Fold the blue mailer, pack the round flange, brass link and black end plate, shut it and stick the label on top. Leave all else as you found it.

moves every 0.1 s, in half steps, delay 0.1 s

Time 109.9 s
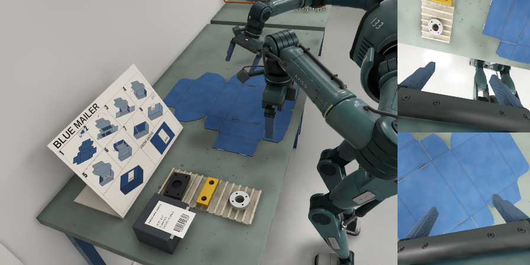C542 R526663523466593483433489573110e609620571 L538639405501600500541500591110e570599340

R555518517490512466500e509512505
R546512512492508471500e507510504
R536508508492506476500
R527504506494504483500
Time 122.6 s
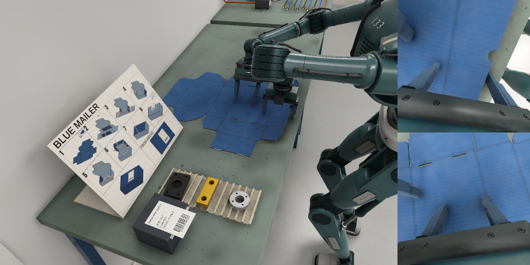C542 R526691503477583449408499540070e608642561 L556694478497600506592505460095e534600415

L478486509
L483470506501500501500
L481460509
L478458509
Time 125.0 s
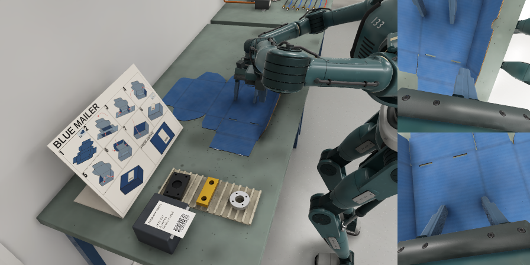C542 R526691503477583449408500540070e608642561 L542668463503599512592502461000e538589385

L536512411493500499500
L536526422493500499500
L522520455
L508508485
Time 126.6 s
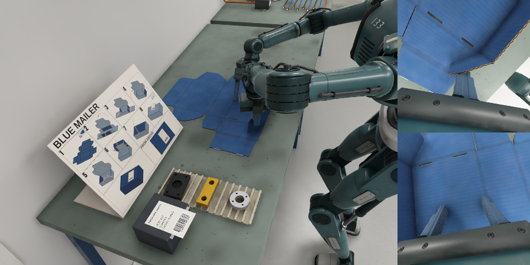C542 R526691503477583449408500540070e608642561 L532683458503600508600497504000e536597386

L494502554497464497500e488494557
L504502555500466497500e491496554
L515500552501466499500
L525500547500466497500
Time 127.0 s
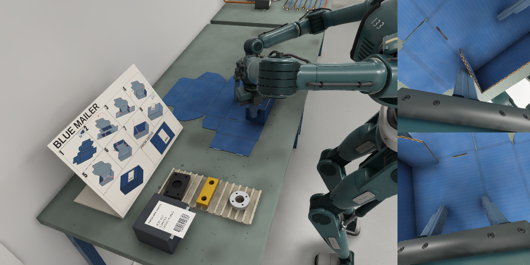C542 R526691503477583449408500540070e608642561 L533683469503600507595495531000e534596398

L534502540500466497500
L533498533500466497500
L497474524500466497500
L450454516499468499540e505476507
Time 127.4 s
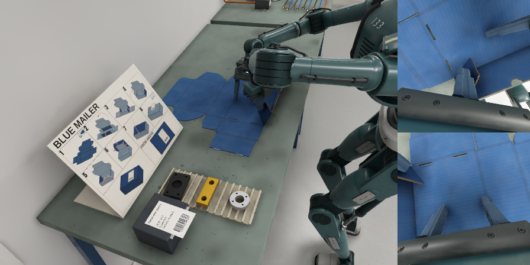C542 R526691503477583449408500540070e608642561 L538681476503600507584494555000e534595404

L421464506499468499540
L411488497498468496540
L406508490498468496540
L403518490499468499540
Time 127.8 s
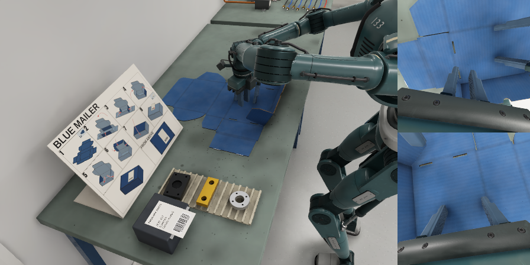C542 R526691503477583449408500540070e608642561 L519676476503600506568494573031e534595405

L406528493499470499540e497524521
L411538494499470499540
L414548497499468499540
L422552499500470500537
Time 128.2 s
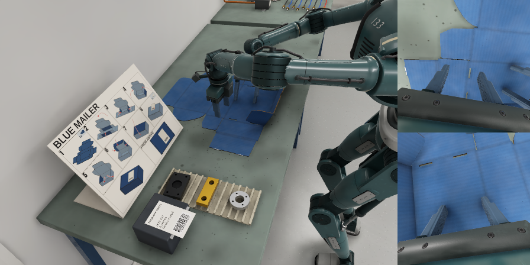C542 R526691503477583449408499540070e608642561 L500684475503600505548494587067e533603412

L453534501500482500500
L483512501
hold
hold
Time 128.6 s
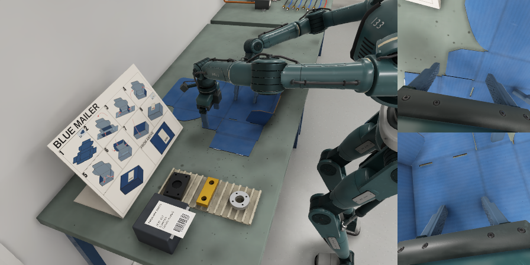C542 R526691503477583449408500540070e608642561 L494688475503600506541494591095e533608415

hold
hold
L497518500
L497534500
L499540501
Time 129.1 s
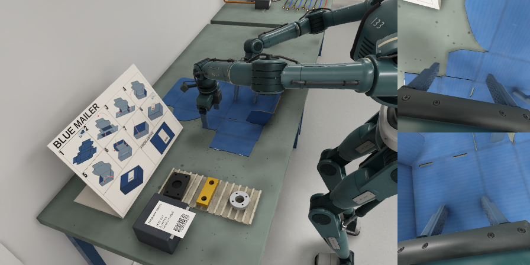C542 R526691503477583449408500540070e608642561 L493690475503600506541494591095e533610416

L500534506
L506520517
L511510526
L511502526
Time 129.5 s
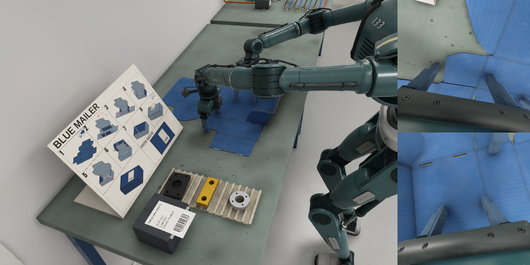C542 R526691503477583449408499540070e608642561 L494695476502600504541496591096e534613419

L508494515504500498500
L503480508e498480493
L503470508
L505466513
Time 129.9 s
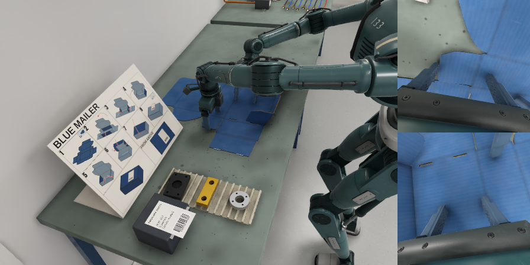C542 R526691503477583449408500540070e608642561 L495692478502600505541495591096e534609418

L506464517
L509462522
L513462531
L516466536506500497500
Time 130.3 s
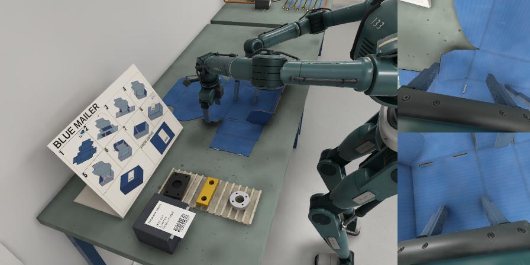C542 R526691503477583449408500540070e608642561 L496684481502600505541495591095e534605419

L519470542507500495481
L519480542507502495500
L517490540510502495467
L516502536510500495500e501502514
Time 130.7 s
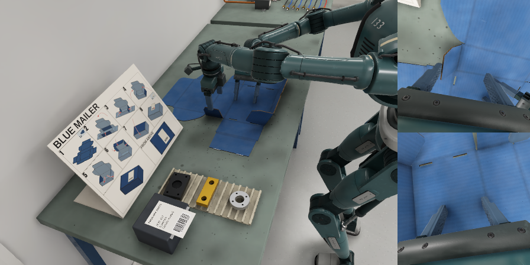C542 R526691503477583449408499540070e608642561 L500676489503600509541491591072e535603422

L514514535508500494467e504506517
L514524532508500494500
L513532528510500495476
L509540522508500497500
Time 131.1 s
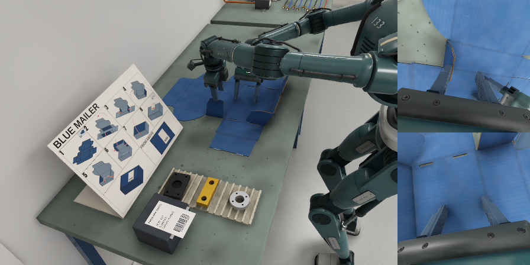C542 R526691503477583449408499540070e608642561 L503677496506599514541485590039e535605426

L507540520506500497500
L507536520504500498500
L506528514
L505484491500500500500
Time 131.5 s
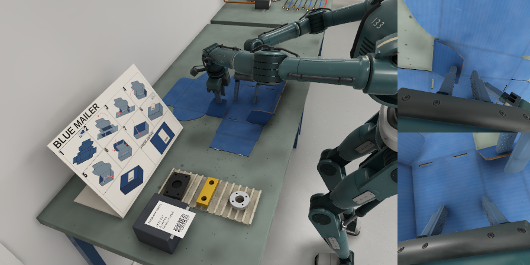C542 R526691503477583449408500540070e608642561 L505686500507598517540481590029e536610428

L507440466496500502500
L513434441496500502500e490436434
L521456427496500502500
L526476415494500500500
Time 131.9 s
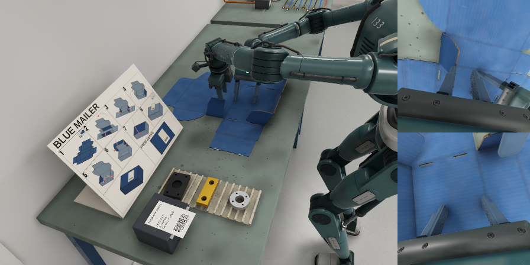C542 R526691503477583449408500540070e608642561 L507675490506599515540484590029e534599414

L527486408494500500500
L520498404494500500500
L510508403494500500540e511484420
L500520402493500502540
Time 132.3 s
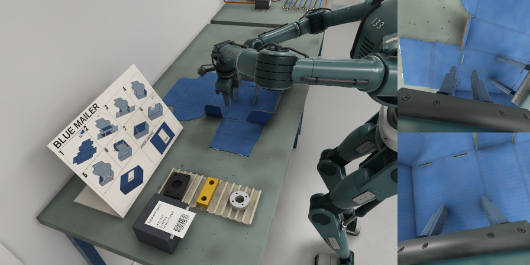C542 R526691503477583449408500540070e608642561 L512673470505599512541487591029e535594395

L490526404493500502540
L486532406494500500540
L488538413494500500540
L492552441496500502537
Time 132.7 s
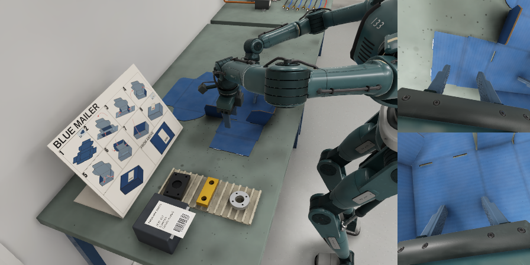C542 R526691503477583449408500540070e608642561 L511678449503600508541491591063e538597380

L492560471496500502500e498534490
L495540490e496524502
Le499508501
hold
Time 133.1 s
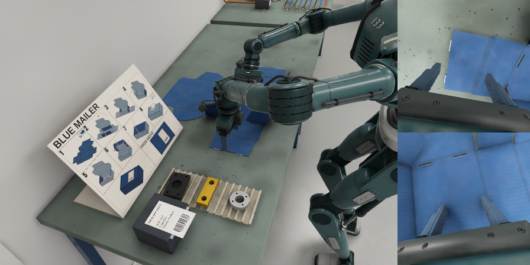C542 R526691503477583449408500540070e608642561 L510687443502600506541494591095e538601379

hold
L501522501
L503542503
L503544503
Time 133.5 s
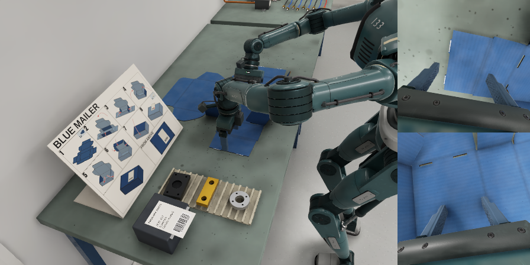C542 R526691503477583449408499540070e608642561 L510690443503600506541494591095e537603380

L502534507
L505518518
L511510529
L511502529
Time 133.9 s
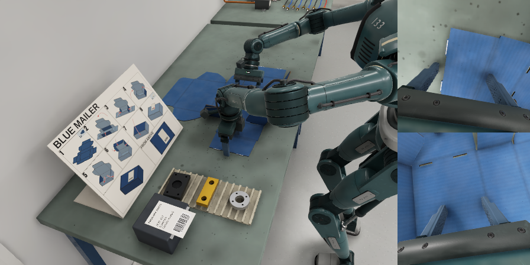C542 R526691503477583449408499540070e608642561 L511695444501600504540496591097e536605383

L506494517
L503482511
L503470511
L505464515
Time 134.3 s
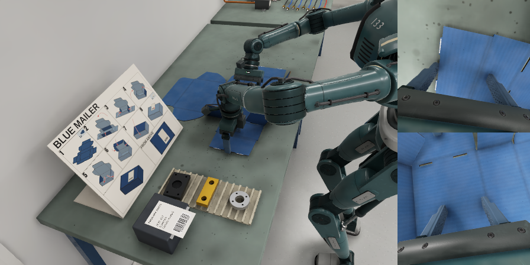C542 R526691503477583449408500540070e608642561 L512692446502600504541495591096e536604382

L507462520
L510464525e500480506
L509470522e500480506
L497504497
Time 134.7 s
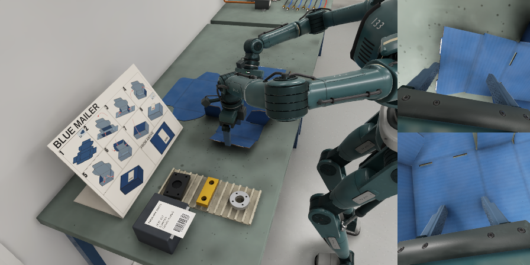C542 R526691503477583449408500540070e608642561 L513684449502600504541495591096e537599383

L486540471
L485558472
L494556492
L503532511
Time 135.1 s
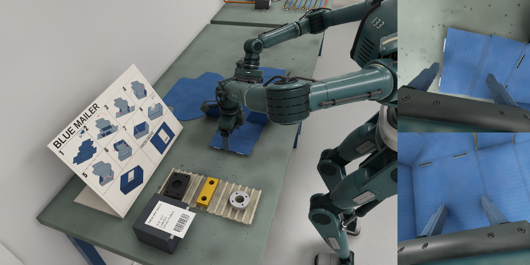C542 R526691503477583449408500540070e608642561 L511693445502600506541494591095e537605381

L508504518
L508486521
L506470517
L508460521e500476506
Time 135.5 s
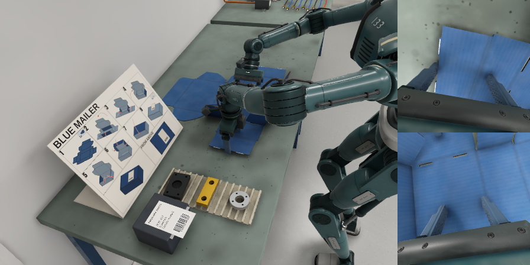C542 R526691503477583449408500540070e608642561 L512693447502600505541495591097e536604382

L508458524503500497480
L508460524504500498500
L510466525507502498466
L513474528508502497500
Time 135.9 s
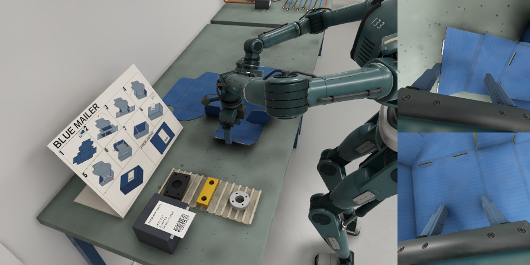C542 R526691503477583449408500540070e608642561 L513683450502600505541494591073e537599383

L509480522506500497466
L508484518
L505490515503500497460
L502498507501502499460
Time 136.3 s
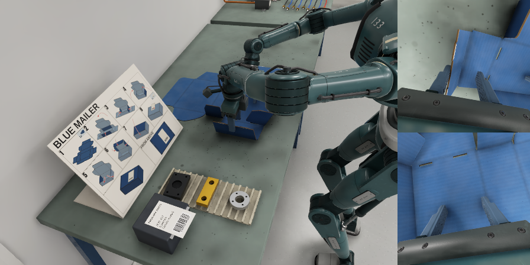C542 R526691503477583449408500540070e608642561 L515679453503600507540492591041e537598383

L497502497500502500463
L494504495
L494504495
L496504496
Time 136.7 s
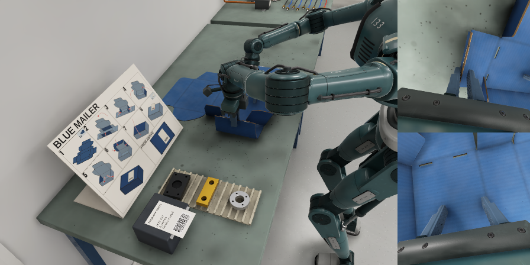C542 R526691503477583449408500540070e608642561 L515679453503600508541492591005e537598383

L497500497
L500480506496500502500
L505460515490500505500
L510452525486500506500e497460538
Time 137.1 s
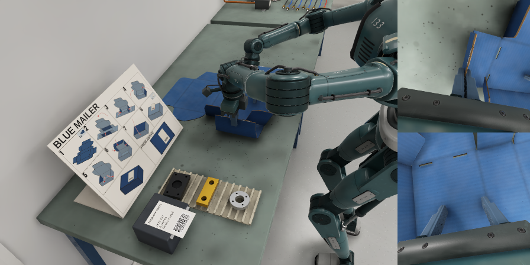C542 R526691503477583449408500540070e608642561 L515676453502600505541494591001e537596384

L514454532486500506500
L516458539486500506500
L517464543486500506500
L519470547486500506500
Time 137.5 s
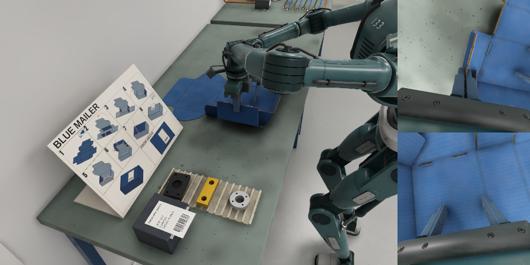C542 R527691503477583449408500540070e608642561 L518666460497600494541507591001e536588396

L522476550486500506500
L524484554487500505500
L522490550489500506540
L508488521494500503540
